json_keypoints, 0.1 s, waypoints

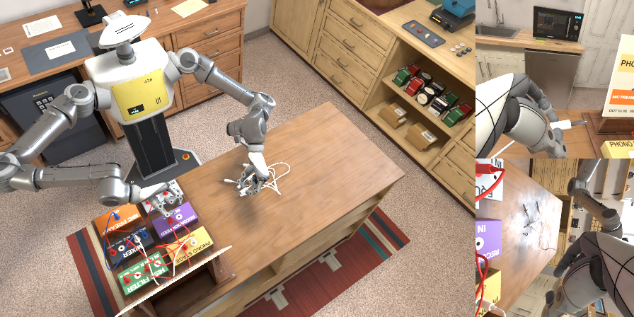R 636 -98 201, 75 36 -56, -44 90 0, 12, tips 16 31 122, 18 71 124, 7 46 80, -11 43 72. L 702 147 208, 14 -65 -75, -98 -22 0, 2, tips 17 -37 122, 19 -61 124, 7 -49 67, -11 -47 60. Base. Camera 1171 -192 1288, -47 30 -83, 52 85 2
{"right": {"points": [546.4, -141.5, 268.2, 643.0, -112.4, 201.3, 629.1, -83.5, 201.4], "thumb": [16.4, 30.7, 122.4], "index": [17.6, 71.5, 123.9], "middle": [6.6, 46.4, 80.1], "ring": [-11.1, 43.4, 71.6]}, "left": {"points": [685.0, 225.3, 297.9, 691.5, 145.1, 208.2, 712.8, 149.8, 208.2], "thumb": [17.4, -36.8, 122.0], "index": [19.3, -61.0, 123.7], "middle": [7.3, -48.6, 67.2], "ring": [-11.1, -46.9, 60.1]}, "base": [0.0, 0.0, 0.000]}

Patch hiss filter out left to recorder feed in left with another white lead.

{"right": {"points": [544.7, -136.0, 271.2, 641.1, -106.5, 204.2, 627.2, -77.9, 204.3], "thumb": [15.9, 30.4, 122.3], "index": [17.4, 71.0, 123.9], "middle": [6.6, 46.7, 80.4], "ring": [-11.1, 43.4, 71.2]}, "left": {"points": [693.9, 220.2, 375.1, 699.8, 139.5, 285.9, 719.4, 143.4, 285.9], "thumb": [18.4, -44.8, 119.1], "index": [20.9, -53.6, 119.7], "middle": [7.3, -48.6, 66.9], "ring": [-11.0, -47.2, 60.2]}, "base": [0.3, 0.2, 0.000]}
